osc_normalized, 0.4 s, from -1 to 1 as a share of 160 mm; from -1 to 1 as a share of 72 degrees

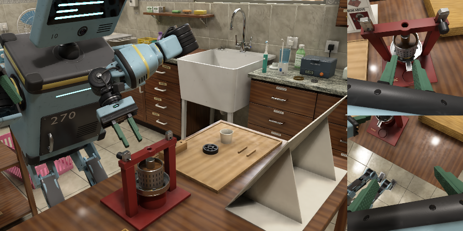R 371 -283 324, 30 31 -90, 70 -71 -1, 110. L 479 -3 173, 74 -3 -67, -21 -96 -19, 30. Base. Camera 1143 -432 577, -69 61 -39, 67 74 -2

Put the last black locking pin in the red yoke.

[0.000, 0.000, 0.000, 0.000, 0.000, 0.000, -1.00, -0.096, 0.302, -0.060, 0.093, 0.169, -0.108, 0.45, 0.000, 0.000, 0.000]
